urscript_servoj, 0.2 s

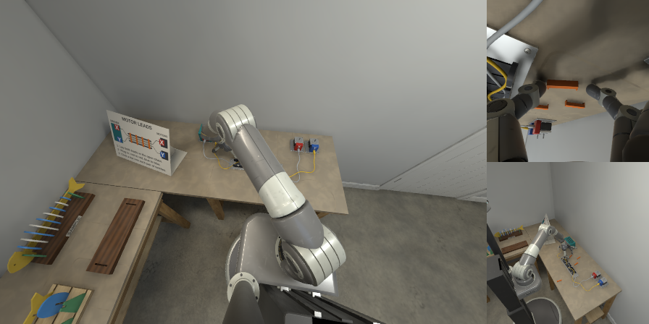R joints -40 67 1 74 -59 62 25, 628 299 825, 28 -45 -85, 87 50 2, 64, tips 0 -47 176, 30 126 156, 0 40 178, -30 126 156. Torso joints 839. Base. Camera 8 167 1693, 52 8 -85, 15 -99 0
servoj([-0.6946, 1.1643, 0.0235, 1.3002, -1.0331, 1.0781, 0.4286])
rq_move(147)
set_thumb([0.000, -0.047, 0.176])
set_index([0.030, 0.126, 0.156])
set_middle([0.000, 0.040, 0.178])
set_ring([-0.030, 0.126, 0.156])
set_torso([0.839])
set_base([0.000, 0.000, 0.0000])

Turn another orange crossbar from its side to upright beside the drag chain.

servoj([-0.6971, 1.1659, 0.0204, 1.3017, -1.0353, 1.0741, 0.4372])
rq_move(150)
set_index([0.030, 0.126, 0.155])
set_middle([0.000, 0.038, 0.179])
set_ring([-0.030, 0.128, 0.154])
set_base([0.000, 0.000, 0.0001])
